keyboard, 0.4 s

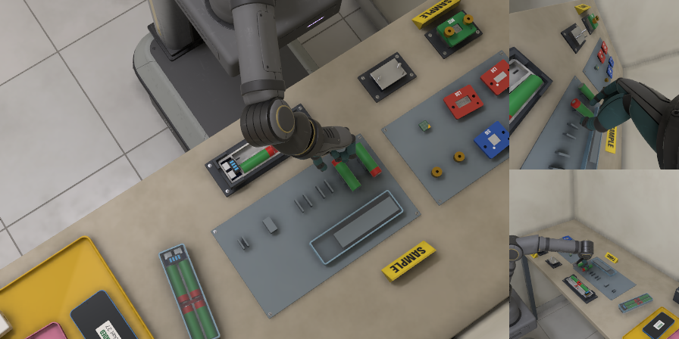R 137 1169 348, 11 95 -28, 94 -1 35, 16, tips 13 20 104, 13 59 105, 6 37 62. Base. Camera 1230, 0 96 28, 100 0 0

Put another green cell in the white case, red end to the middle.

> d10 f5 s1 q7
